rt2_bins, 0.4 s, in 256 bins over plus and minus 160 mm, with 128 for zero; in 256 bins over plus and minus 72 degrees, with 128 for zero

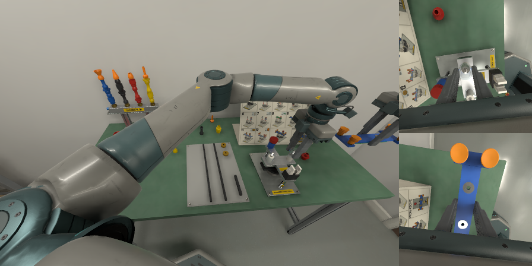R 767 -388 197, 0 0 -100, -86 -50 0, 37. L 627 -149 142, 0 0 -100, -86 -51 0, 31. Base. Head 26 42. Camera 133 34 578, 66 33 -67, 44 -90 0

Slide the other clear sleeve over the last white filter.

0 128 128 128 128 128 128 204 128 128 121 128 128 128 205 128 128 128 128 128
